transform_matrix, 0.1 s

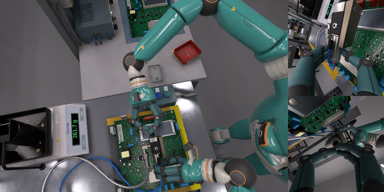R 547 -124 155, -5 95 -31, -89 10 44, 0, tips 0 -8 130, 12 9 133, -12 7 140. L 536 -10 118, 78 -21 -59, -62 -35 -70, 22, tips 0 20 145, 12 -18 146, -12 -20 146. Camera 571 -29 737, -4 -35 -93, -98 19 -3
right matrix: -0.451 -0.891 -0.047 0.547 -0.296 0.100 0.950 -0.124 -0.842 0.442 -0.309 0.155; gripper: 0.000; thumb: 0.000 -0.008 0.130; index: 0.012 0.009 0.133; middle: -0.012 0.007 0.140
left matrix: 0.054 -0.624 0.779 0.536 -0.914 -0.345 -0.213 -0.010 0.402 -0.701 -0.589 0.118; gripper: 0.022; thumb: 0.000 0.020 0.145; index: 0.012 -0.018 0.146; middle: -0.012 -0.020 0.146

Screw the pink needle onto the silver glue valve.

right matrix: -0.582 -0.812 -0.042 0.548 -0.275 0.148 0.950 -0.124 -0.765 0.565 -0.309 0.155; thumb: 0.000 0.008 0.117; index: 0.012 -0.011 0.118
left matrix: 0.062 -0.621 0.781 0.536 -0.911 -0.354 -0.209 -0.010 0.407 -0.699 -0.588 0.120; gripper: 0.008; thumb: 0.000 -0.008 0.131; index: 0.012 -0.001 0.140; middle: -0.012 0.006 0.133
